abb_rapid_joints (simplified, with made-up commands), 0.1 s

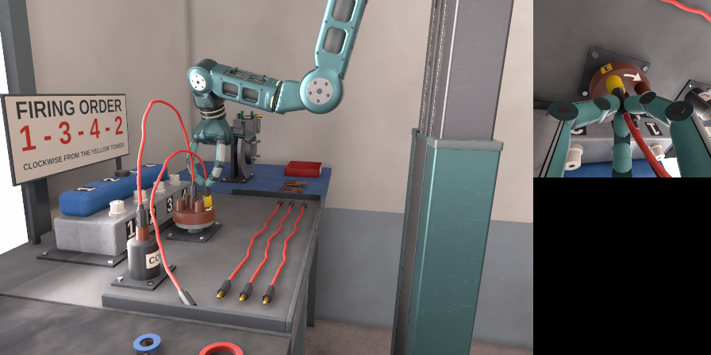R joints 3 5 98 -23 -106 -88, 404 -14 921, 6 30 -95, 18 94 30, 7, tips 0 -12 151, 10 6 149, -9 5 149. Torso joints 835. Base. Camera 98 814 1130, 19 -96 -22, -98 -19 2
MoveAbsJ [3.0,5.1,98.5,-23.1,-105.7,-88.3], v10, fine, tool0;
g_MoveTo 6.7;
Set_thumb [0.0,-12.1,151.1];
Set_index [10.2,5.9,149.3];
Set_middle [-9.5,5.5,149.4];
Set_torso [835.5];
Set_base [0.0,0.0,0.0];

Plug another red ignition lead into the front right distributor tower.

MoveAbsJ [2.7,5.8,93.7,-23.1,-102.8,-86.6], v200, fine, tool0;
g_MoveTo 0.0;
Set_thumb [0.0,-9.1,150.1];
Set_index [6.2,3.9,149.3];
Set_middle [-6.5,4.5,149.4];
Set_torso [833.9];
